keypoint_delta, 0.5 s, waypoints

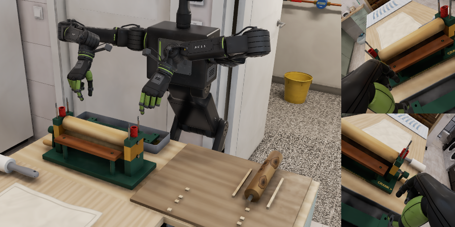R -315 627 1483, 15 98 -9, -46 -1 -89, 22, tips 16 22 124, 16 73 125, 6 44 73, -10 40 65, -21 39 59. L -69 619 1358, -17 98 7, 45 1 89, 27, tips 16 -18 124, 16 -76 125, 6 -44 73, -10 -40 65, -21 -39 59. Base. Camera 1648, 1 42 91, 100 -3 0

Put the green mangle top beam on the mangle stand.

R533591517494503517484503495t500491501i500507501m500500501r500500501l500500500 L478599549515503500510503488t500505500i499496500m500500501r500500501l501500500 B500500500
